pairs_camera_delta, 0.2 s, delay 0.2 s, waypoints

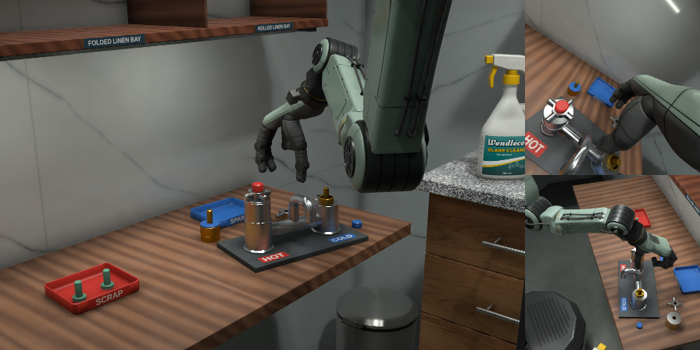R 43 -13 1315, 2 96 29, -65 -21 73, 82, tips 19 5 149, 31 108 150, 8 103 150, -13 48 79. Camera 517, -1 -96 -29

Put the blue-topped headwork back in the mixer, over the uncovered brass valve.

position x=-87 y=-5 z=-7 rotation rx=-0.4 ry=-5.5 rz=-1.4 grip=-27 thumb thumb_x=+0 thumb_y=+15 thumb_z=+0 index index_x=+0 index_y=-17 index_z=+0 middle middle_x=+0 middle_y=-11 middle_z=+0 ring ring_x=+0 ring_y=+0 ring_z=+0
